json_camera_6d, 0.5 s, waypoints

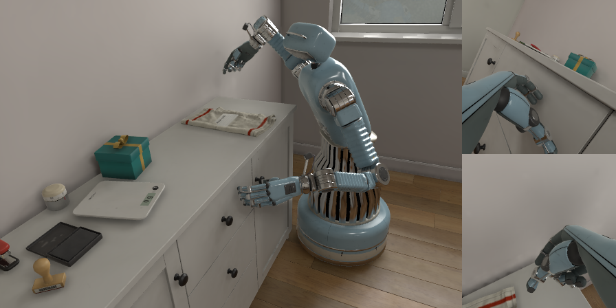R -14 -381 1581, -45 88 -19, -47 -5 88, 14, tips 17 62 127, 16 116 128, 7 70 82, -9 63 71, -21 61 63. L 78 112 1212, -62 0 79, 76 -23 60, 97, tips 16 -33 126, 25 -146 127, 7 -146 127, -11 -147 122, -27 -149 106. Camera 806, -7 -88 -48
{"right": {"position": [-0.014, -0.381, 1.581], "rotation": [-0.763, -0.480, -0.432, -0.467, -0.052, 0.883], "gripper": 0.014, "thumb": [0.017, 0.062, 0.127], "index": [0.016, 0.116, 0.128], "middle": [0.007, 0.070, 0.082], "ring": [-0.009, 0.063, 0.071], "little": [-0.021, 0.061, 0.063]}, "left": {"position": [0.078, 0.112, 1.212], "rotation": [-0.186, -0.972, -0.142, 0.763, -0.234, 0.602], "gripper": 0.097, "thumb": [0.016, -0.033, 0.126], "index": [0.025, -0.146, 0.127], "middle": [0.007, -0.146, 0.127], "ring": [-0.011, -0.147, 0.122], "little": [-0.027, -0.149, 0.106]}}

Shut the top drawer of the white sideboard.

{"right": {"position": [-0.015, -0.382, 1.583], "rotation": [-0.763, -0.480, -0.433, -0.468, -0.051, 0.882], "gripper": 0.012, "thumb": [0.017, 0.063, 0.127], "index": [0.016, 0.116, 0.127], "middle": [0.007, 0.069, 0.082], "ring": [-0.009, 0.063, 0.071], "little": [-0.020, 0.060, 0.063]}, "left": {"position": [0.103, 0.117, 1.204], "rotation": [-0.184, -0.973, -0.136, 0.782, -0.229, 0.580], "gripper": 0.098, "thumb": [0.016, -0.033, 0.127], "index": [0.026, -0.148, 0.127], "middle": [0.007, -0.145, 0.128], "ring": [-0.012, -0.146, 0.122], "little": [-0.027, -0.149, 0.106]}}
